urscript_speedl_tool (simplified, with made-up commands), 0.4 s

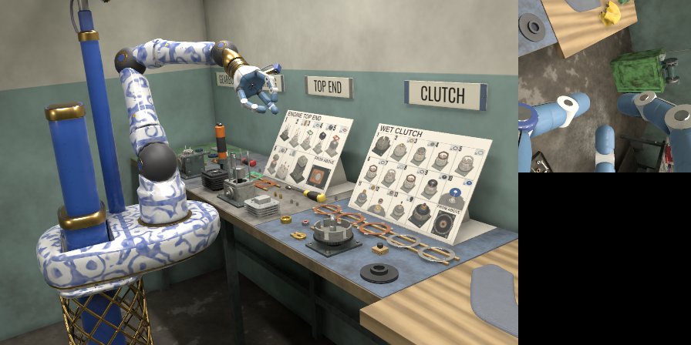R 13 170 1243, 45 51 -73, -44 -59 -68, 28, tips 0 -24 147, 18 11 147, -18 11 147. Base. Camera 580, -2 27 96, 100 8 0

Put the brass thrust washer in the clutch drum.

speedl(in_tool([-0.027, -0.223, 0.125, 1.10, -0.01, -1.27]), a=5)
rq_move(202)
set_thumb([0.000, 0.000, 0.000])
set_index([0.000, 0.000, 0.000])
set_middle([0.000, 0.000, 0.000])
set_base([0.000, 0.000, 0.000])
